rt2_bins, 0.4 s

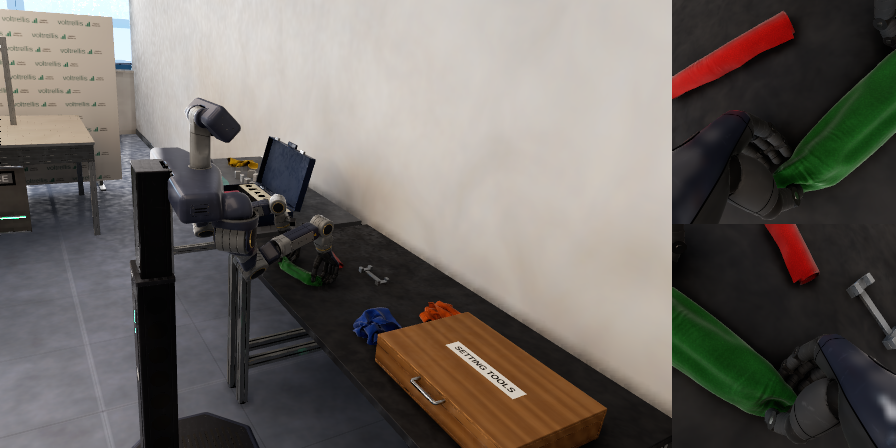R 494 91 873, -35 -11 -93, 85 38 -37, 32, tips 15 23 124, 21 70 125, 4 70 125, -12 71 122, -27 73 110. L 437 285 873, -35 -11 -93, -93 -9 36, 33, tips 15 -23 125, 21 -71 126, 4 -71 125, -13 -71 122, -28 -73 110. Base. Camera -312 -1577 1799, 43 83 -35, 90 -43 8

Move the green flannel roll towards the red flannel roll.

0 134 126 145 129 125 125 168 128 128 128 128 128 128 128 128 128 128 128 128 128 128 128 132 132 143 130 127 126 168 128 128 128 128 128 128 128 128 128 128 128 128 128 128 128 128 128 128
